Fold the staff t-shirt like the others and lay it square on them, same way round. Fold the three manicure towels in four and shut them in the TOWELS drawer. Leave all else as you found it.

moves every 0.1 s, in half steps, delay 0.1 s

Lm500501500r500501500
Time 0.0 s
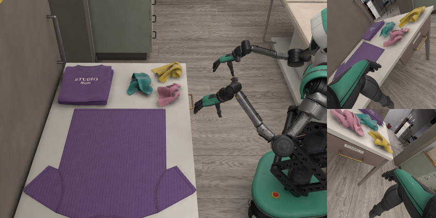C542 R594828699500600500408500540096t515488623i521606624m504606625r487607622l472604602e697804700 L558808586500600500591500459096t515512623i521394624m504394625r487393622l472396602e631799521

R497494505t500506501i500494501m500494500r500494500l500496502 L499498502t500494501i500506501m500506500r500506500l500504502
R491484515t500511501i500489501m500488500r500488500l500491504 L496496507t500489501i500511501m500512500r500512500l500509504
R485470529t500511501i500488501m500488500r500488500 L491494515t500488501i500512501m500512500r500512500
R479460538t500512500i500488500m500488500r500488500 L487492522t500487500i500512500m500512500r500512500
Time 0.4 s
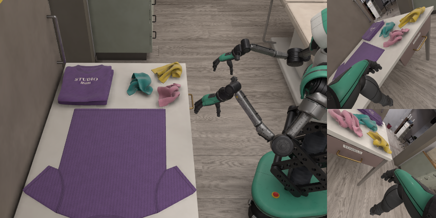C542 R592826701500600500408500540086t515496624i521596626m504598625r488598622l472598605e696803700 L557807587500600500591500459086t515504624i521403626m504403625r487402622l472402605e631799522

R476454543t500512500i500489500m500488500r500488500l501495503 L486492526t500488500i500511500m500512500r500512500l501506503
R477452545t500512500i500489500m500488500r500488500l501490503 L486490526t500488500i500511500m500512500r500512500l501510503
R477452545t500506500i500498500m500499500r500494500l501490503 L486490526t500494500i500502500m500501500r500506500l501510502
R477452545t501519498i500491499m500496499r500495500l500491501 L484490527500498500500t501481498i500508499m500504499r500504500l500509501
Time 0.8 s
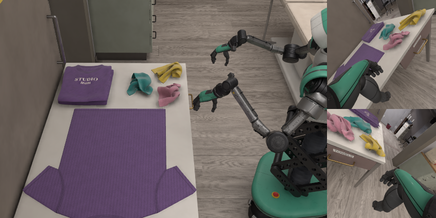C542 R587816710500600500408500540058t515510624i521583626m504583625r488583622l473589609e690798703 L554805593500600500591500459057t515489624i521417626m504417625r488417622l473412609e627798527

R475452546t500503500i500497500m500496500 L484490527t500498500i500503500m500503500r500502500l500503500
R475452546t500509499i500493499r500498500 L486490526t500489499i500508500m500506500l500502500
R479458538t499494500i500501500 L489492521t499506500i500499500m500502500l500501500
R485468531t500496500 L491494515t500505500i500499500
